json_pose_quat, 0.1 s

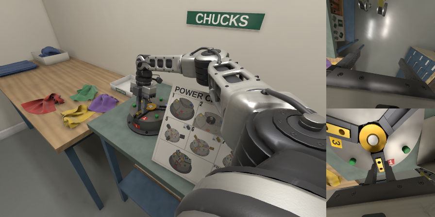R 508 -448 958, -1 24 -97, -100 -1 0, 22. L 357 188 1307, 0 0 -100, 0 100 0, 110. Base. Head -53 36. Camera 93 -70 1359, 49 -65 -58, -79 -61 0
{"right": {"position": [0.508, -0.448, 0.958], "rotation": [0.083, -0.705, 0.699, 0.087], "gripper": 0.022}, "left": {"position": [0.357, 0.188, 1.307], "rotation": [0.000, -0.001, 1.000, 0.000], "gripper": 0.110}, "base": [0.000, 0.000, 0.000], "head": [-0.919, 0.621]}

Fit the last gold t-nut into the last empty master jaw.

{"right": {"position": [0.506, -0.449, 0.975], "rotation": [0.082, -0.708, 0.696, 0.083], "gripper": 0.025}, "head": [-0.918, 0.620]}
